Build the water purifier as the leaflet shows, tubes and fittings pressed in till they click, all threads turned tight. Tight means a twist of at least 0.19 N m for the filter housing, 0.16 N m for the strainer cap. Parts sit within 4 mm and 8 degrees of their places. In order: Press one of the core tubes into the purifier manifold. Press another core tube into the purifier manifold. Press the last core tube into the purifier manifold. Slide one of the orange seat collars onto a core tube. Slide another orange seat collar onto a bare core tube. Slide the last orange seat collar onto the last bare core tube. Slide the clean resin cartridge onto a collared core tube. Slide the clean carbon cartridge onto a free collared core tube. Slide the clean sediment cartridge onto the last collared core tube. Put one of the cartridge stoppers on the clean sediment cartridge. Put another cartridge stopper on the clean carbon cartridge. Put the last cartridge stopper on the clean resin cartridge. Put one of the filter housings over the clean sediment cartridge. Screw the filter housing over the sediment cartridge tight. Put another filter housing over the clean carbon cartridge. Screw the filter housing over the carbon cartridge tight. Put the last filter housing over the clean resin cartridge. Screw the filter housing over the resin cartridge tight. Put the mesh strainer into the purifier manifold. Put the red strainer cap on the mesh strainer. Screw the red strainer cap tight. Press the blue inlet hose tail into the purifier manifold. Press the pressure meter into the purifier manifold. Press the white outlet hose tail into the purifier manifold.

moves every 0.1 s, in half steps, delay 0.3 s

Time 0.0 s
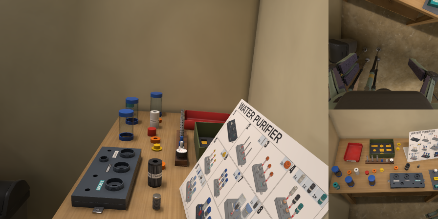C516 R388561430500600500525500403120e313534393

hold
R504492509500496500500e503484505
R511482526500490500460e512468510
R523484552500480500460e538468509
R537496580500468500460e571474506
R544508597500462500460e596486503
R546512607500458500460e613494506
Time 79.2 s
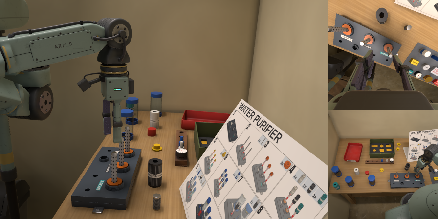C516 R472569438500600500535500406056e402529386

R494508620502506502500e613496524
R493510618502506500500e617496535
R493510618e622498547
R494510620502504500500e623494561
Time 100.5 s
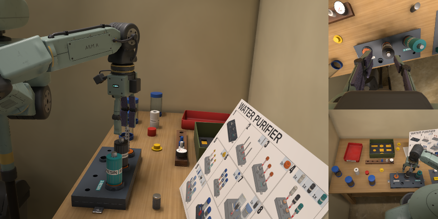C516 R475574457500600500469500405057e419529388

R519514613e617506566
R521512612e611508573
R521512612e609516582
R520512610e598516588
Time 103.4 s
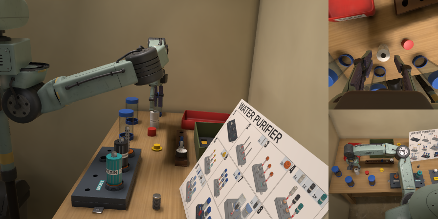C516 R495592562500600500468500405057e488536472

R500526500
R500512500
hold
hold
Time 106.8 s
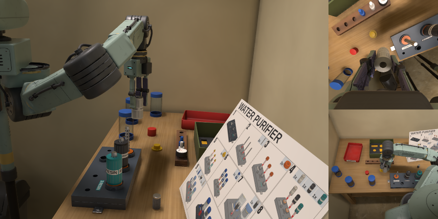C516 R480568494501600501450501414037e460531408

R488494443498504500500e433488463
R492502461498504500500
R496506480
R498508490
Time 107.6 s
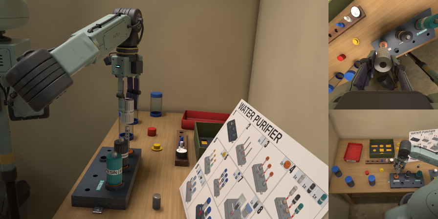C516 R475566474500600500445500417037e443533395

hold
R500512500
R500524500
R500530500
R500532500
R500548500
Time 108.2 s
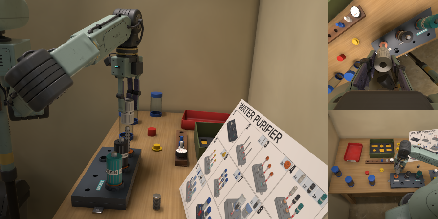C516 R475567474500600500445500417037e443533395

R500564500
R500566500
R500558500
R500544500e496516493
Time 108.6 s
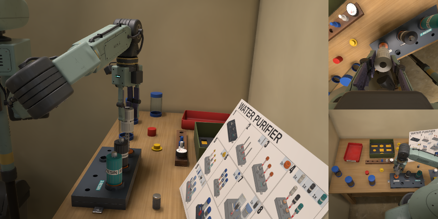C516 R475576474500600500445500417037e443539393

R500530500
R500520500
R500516500
R500510500
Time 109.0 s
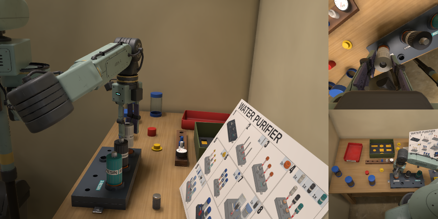C516 R475587474500600500445500417037e443543392

hold
hold
R500500500500500500517
hold
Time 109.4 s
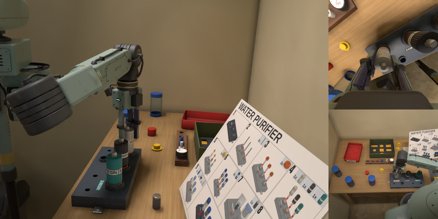C516 R475590474500600500445500417037e443544391

hold
hold
hold
hold
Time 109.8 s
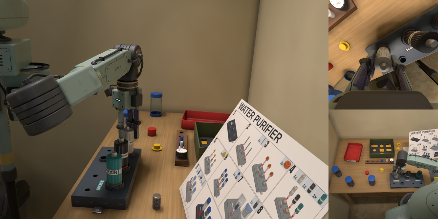C516 R475590474500600500445500417041e443544391

hold
hold
R500478500
R504454499
R527434494498506500500
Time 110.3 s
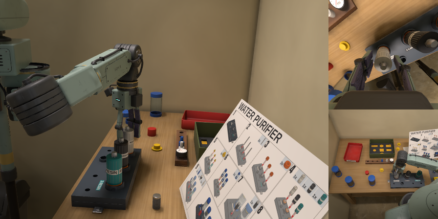C516 R475590474500600500445500417054e443544391

R555434489496514501486
R585460485496520501500
R604488481494524499500e532476528
R612510479492526500500e537482529
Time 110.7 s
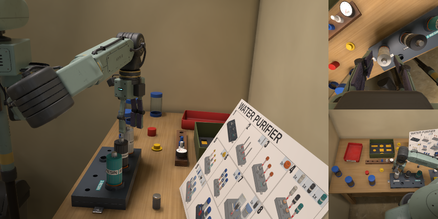C516 R479580474500600499442499418054e444540393

R614514479491528498500e541488532
R616516478491528496500e544494534
R614514477493528495500e544494538
R614516477493530495500e550500543
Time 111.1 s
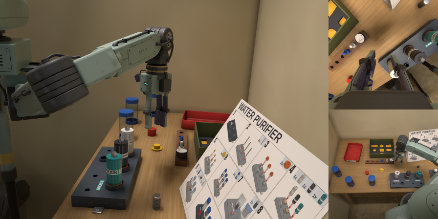C516 R500578470499600495429496429040e450535398

R616516477491532496500e551498549
R616518477491532494500e552502553
R613516475490532492500e552506555
R615518473490534492500e555510562
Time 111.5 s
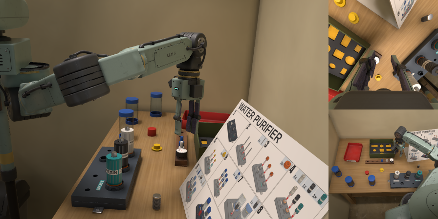C516 R526581465498599490415493449040e463534409

R613520473488536492500e555510570
R609522472488538492500e554516575
R605524473488538490500e553522581
R598536472487538488500e549532582
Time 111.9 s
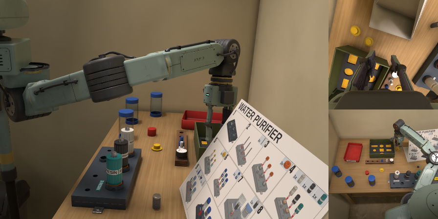C516 R549584459498599484405493471040e474536422

R593546475487536488500e547538590
R570554482490526492500e534538575
R548558486493516493500
R525550491495508495500
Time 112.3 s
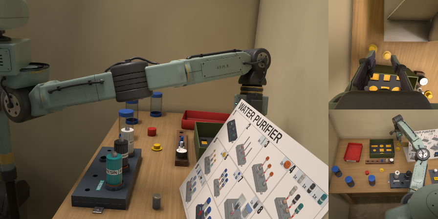C516 R567589454497597478400496495040e483540435

R513536495
R506522499
R502514502500500498500
hold
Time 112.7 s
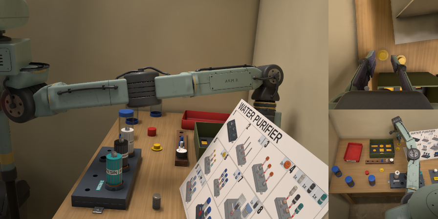C516 R575600452498597474400499506040e489548448

hold
hold
hold
hold
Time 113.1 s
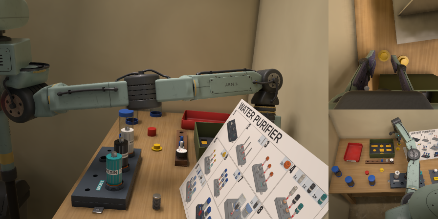C516 R576602452499597474400500506040e489549447

R497512496
R495524495
R497532495
R500528500
R500522502
R500516500
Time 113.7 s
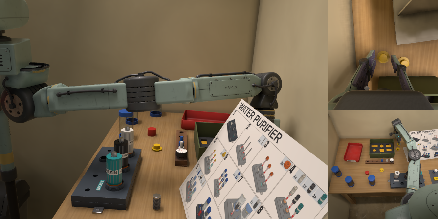C516 R575605451498597474400500506040e488550445

hold
hold
R500500500500500500460
hold
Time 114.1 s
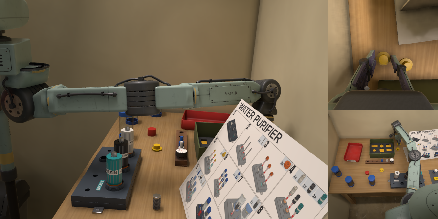C516 R575609451499597474400500506040e489553444

hold
hold
hold
hold
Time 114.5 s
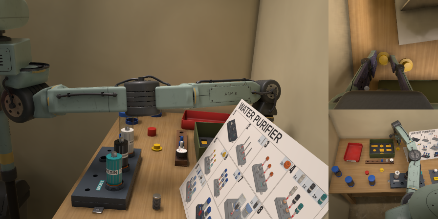C516 R575609451499597474400500506026e489553444

hold
hold
hold
hold
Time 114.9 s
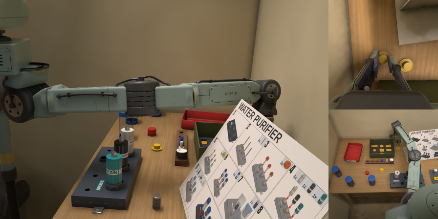C516 R575609451499597474400500506022e489553444

R500478500
R498454500
R489424504500496500500e489454494
R473408509500490500500
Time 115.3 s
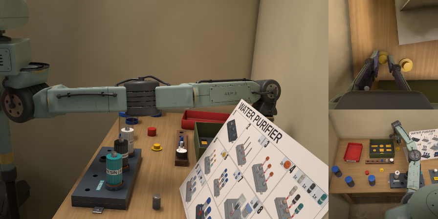C516 R575608451498597474400500506022e489552444

R448412515502480500500
R423426522502472502500
R403448526502466502500e443450410
R397464527501464504500e441460420
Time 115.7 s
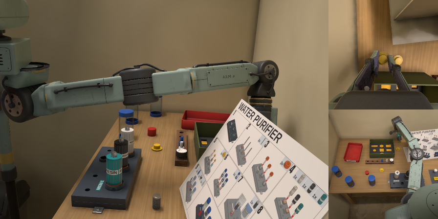C516 R572593452500597474400501501022e487545442

R391474528501464504500e438464427
R391476528503466504500e442470436
R389478529502468502500e443476442
R391478526500470502500e445480450
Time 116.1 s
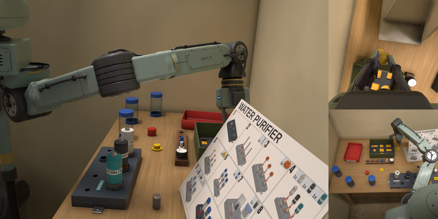C516 R549582458508597475403501474022e472532421

R391480526501470504500e448482457
R389480525501472504500e447482460
R391482524501474504500e452488463
R388482523500474502500e452492467
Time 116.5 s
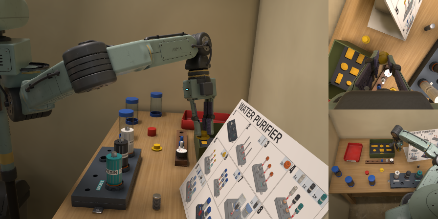C516 R527578464513597477412501453022e460527410

R388482523500474502500e453494469
R386482523500476502500e456494472
R388484523500476502500e463496477
R394486522500478502500e467498480
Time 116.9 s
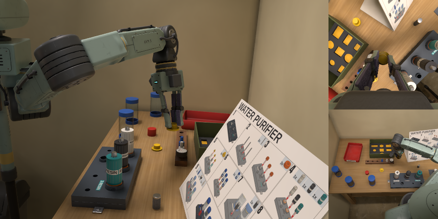C516 R507575468516597480421501439022e452525404

R408492519500480502500e476502484
R426498515500484502500e483504489
R447504511500488502500
R467508507
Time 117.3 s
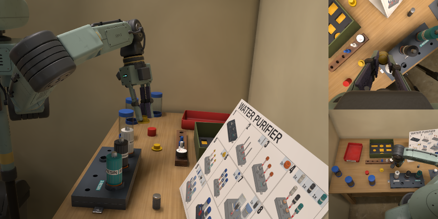C516 R483572473520596483433501426022e442524399

R485510505500496502500
R495508503
R498506502
hold
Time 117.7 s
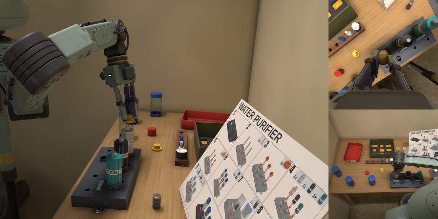C516 R475573475521596484437500422022e441525398

hold
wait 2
R498508500
R498518498
R498522498
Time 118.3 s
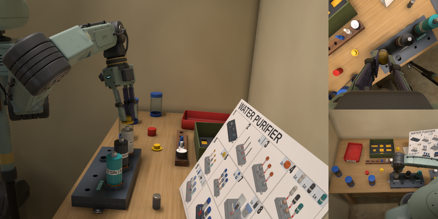C516 R475574475521597484438500422022e441525397

R500520500
R500518502
R500516500
hold
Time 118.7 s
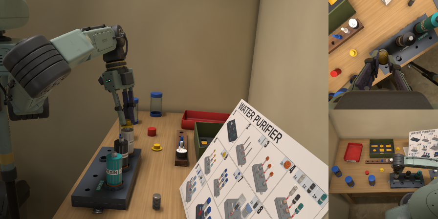C516 R474577475521596484438500422022e441527397

hold
hold
R500500500500500500516
hold
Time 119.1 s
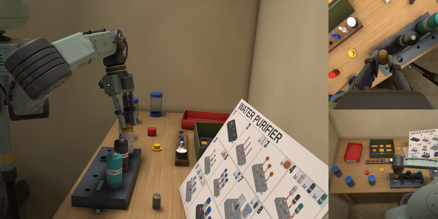C516 R474580475521596484438500422022e442527397

hold
hold
hold
hold
hold
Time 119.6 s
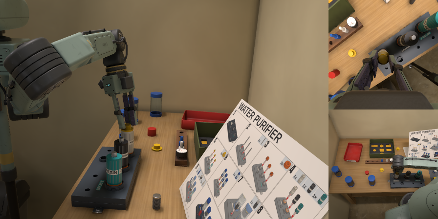C516 R474580475521596484438500422032e442527397

hold
R500480502
R503462505500500502500
R519454525503498505500
R538462547506496511503
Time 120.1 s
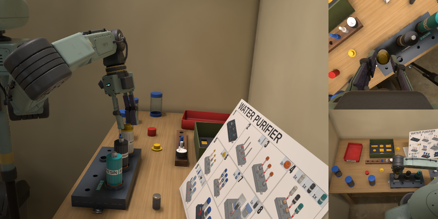C516 R474579475521596484438500422038e442527397

R554486567509494514500
R561512577511494516500e572498555
R563530579513494516500
R563538579513494514500
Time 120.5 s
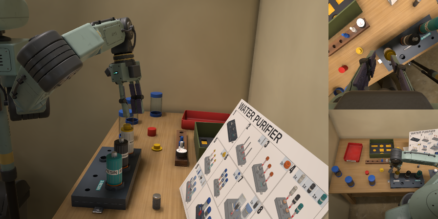C516 R481571483514598488440499420041e450524404

R557554570511494512500
R545570558510494510500
R531584541507496507500e541546522
R517588523505498503500e526542509
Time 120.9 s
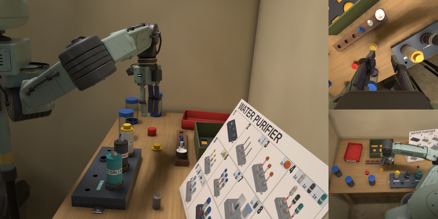C516 R493577497505600496443499418041e462526413

R508578511e514534499
R501560504
R500540500
R500528500
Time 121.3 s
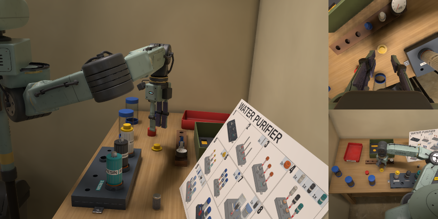C516 R498596505499600499445499417041e472536419

R500516500502500500500
R500510500
R500504498
hold
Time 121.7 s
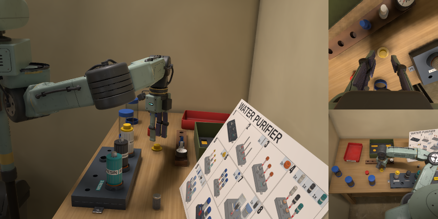C516 R499602505500600500445500417041e473539418

R500500500
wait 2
R502518500
R502536500
R502540500
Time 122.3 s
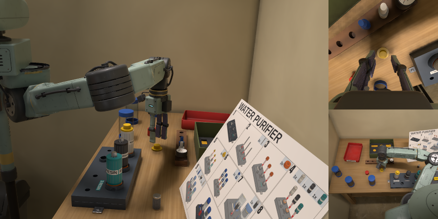C516 R499603505500600500445500417041e473540418

R500530500
hold
hold
R500500500
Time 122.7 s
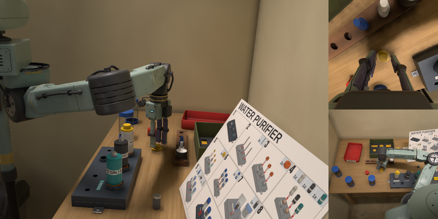C516 R499609505500600500445500417041e474544418

R500502500500500500460
hold
R500500500
hold
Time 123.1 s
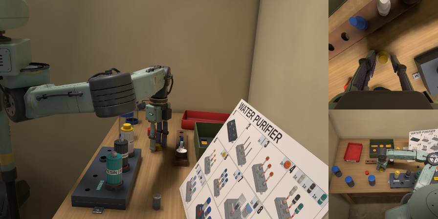C516 R499610505500600500445500417040e474544418

hold
hold
hold
hold
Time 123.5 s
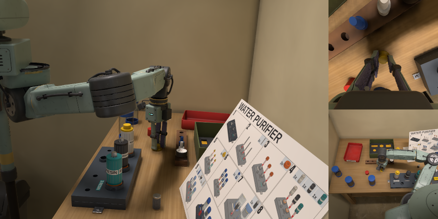C516 R499610505500600500445500417022e474544418

hold
hold
R499480496e494482499
R500458490
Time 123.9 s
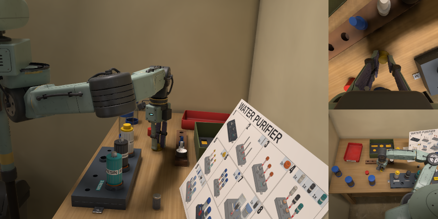C516 R499610505500600500445500417021e474544418

R501438467
R501432445
R499430425
R495436417e440482445
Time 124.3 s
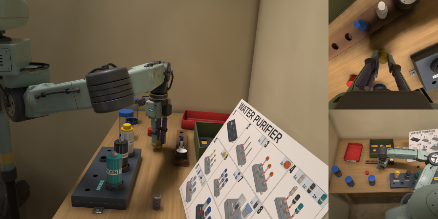C516 R499604503500600500445500417021e473541417

R488440411e431482443
R480444412e427486443
R466446415
R457448417
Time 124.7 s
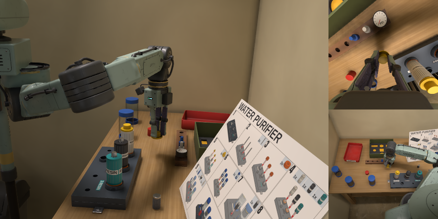C516 R498591488500600501445501417021e462537407

R448450423
R442452424
R440460426
R441466430e406492468
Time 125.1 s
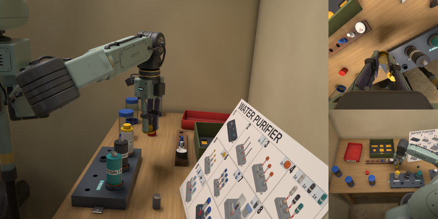C516 R491579470501600501445501417021e446536396

R449482441e404478479
R460496455e425488485
R476512472e459506488
R487516486
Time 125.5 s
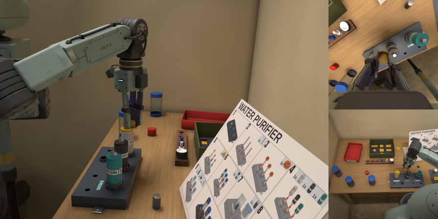C516 R479571456501600501445501417021e428536387

R495516495
R500510498
hold
R500502500
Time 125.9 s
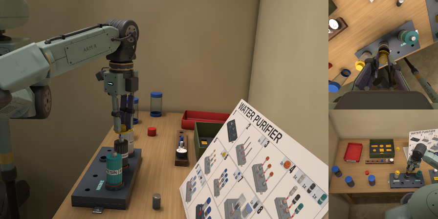C516 R474573451500600500445500417021e417536385

hold
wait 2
R500510500
R498520500
R498524500
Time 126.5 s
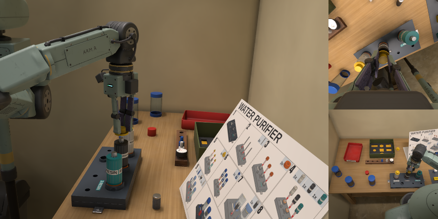C516 R474574451500600500445500417021e417537384

R500518500
R500516500
R500516500
hold
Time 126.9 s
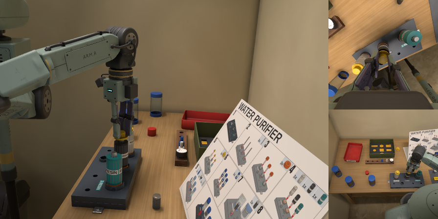C516 R474578451500600500445500417021e417539384

hold
R500500500
hold
hold
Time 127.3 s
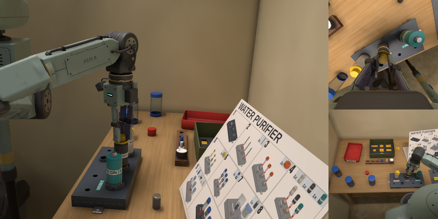C516 R474580451500600500445500417021e417540383

R500500500500500500516
hold
hold
hold
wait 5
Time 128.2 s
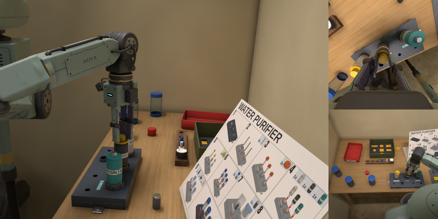C516 R474580451500600500445500417036e417540383

hold
R500478500
R506456501500502500500
R529440502498512500500
R554448505496522501503e537442529
